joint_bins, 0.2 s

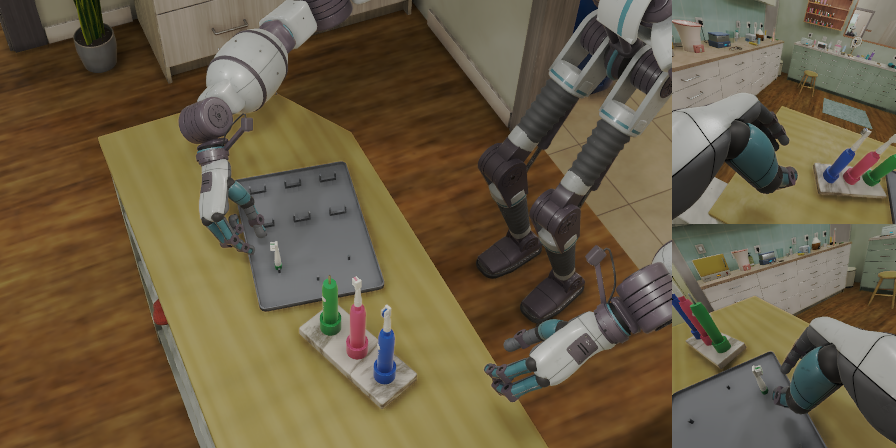R joints 99 21 -66 54 105 -54 2, 945 19 67, -30 58 -76, 89 46 0, 12, tips 22 35 153, 24 81 154, 8 54 93. L joints 64 63 -8 83 82 -64 34, 810 582 228, 26 -62 -74, -92 -38 0, 39, tips 22 -28 153, 29 -87 155, 6 -88 155. Torso joints 411. Camera 1483 1081 1537, -36 -52 -77, -81 58 -1

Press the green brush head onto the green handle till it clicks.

128 128 128 128 128 128 128 26 128 128 128 128 128 128 128 128 128 128 128 128 128 128 128 128 84 128 128 128 128 128 128 128 128 128 128
